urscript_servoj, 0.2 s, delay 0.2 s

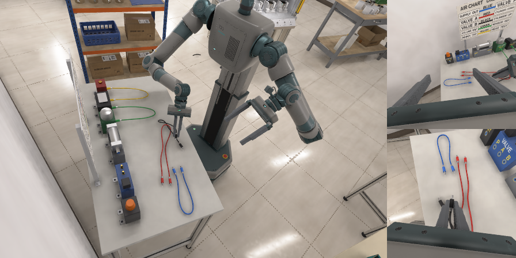R joints 41 18 -75 114 -154 80 39, 507 83 90, 37 36 -86, 69 -72 -1, 13. L joints 3 57 28 144 -109 85 12, 495 385 427, 76 -27 -60, -40 -91 -11, 128. Torso joints 899. Base. Camera 1140 616 1153, -53 -36 -76, -70 69 16
servoj([0.7089, 0.3060, -1.3004, 1.9822, -2.6872, 1.3955, 0.6834]) # right
rq_move(230) # right
servoj([0.0571, 0.9943, 0.4891, 2.5150, -1.9096, 1.4854, 0.2142]) # left
rq_move(0) # left
set_torso([0.899])
set_base([0.000, 0.000, 0.0000])

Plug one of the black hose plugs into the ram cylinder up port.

servoj([0.6665, 0.2183, -1.3011, 1.9695, -2.8786, 1.6014, 1.0090]) # right
rq_move(242) # right
servoj([0.0558, 0.9924, 0.4873, 2.5146, -1.9127, 1.4842, 0.2125]) # left
set_torso([0.900])
